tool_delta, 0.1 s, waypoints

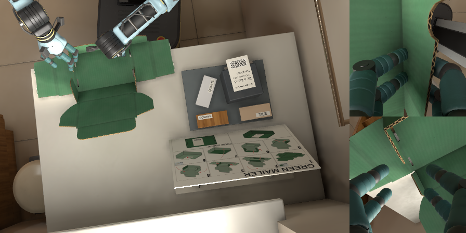R -369 1227 328, 14 92 -35, 95 -24 -23, 46, tips 19 -31 131, 19 31 131, -19 31 131, -19 -31 131. L -206 1311 413, -5 95 30, -17 -30 94, 0, tips 19 7 130, 19 -6 130, -19 -6 130, -19 7 131. Base. Camera 2134, 0 99 12, 100 0 0

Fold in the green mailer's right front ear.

R489506502502495478501t500500500i500500500m500500500r500500500 L500499502499500500500t500474483i500534475m500532478r500458460 B500500500
